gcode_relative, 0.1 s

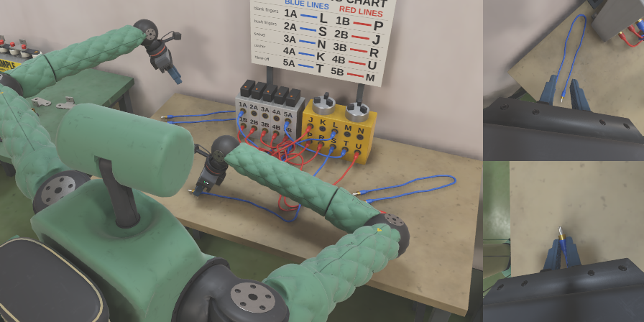R 508 302 16, -21 45 -87, 91 42 0, 12. L 784 635 180, 32 -27 -91, -64 -76 0, 27. Base. Camera -256 -527 1076, 58 49 -65, 62 -78 -3

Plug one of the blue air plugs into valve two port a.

T1 G91 G1 X0.7 Y-0.5 Z12.9 A0.0 B0.0 C0.0 S0.3
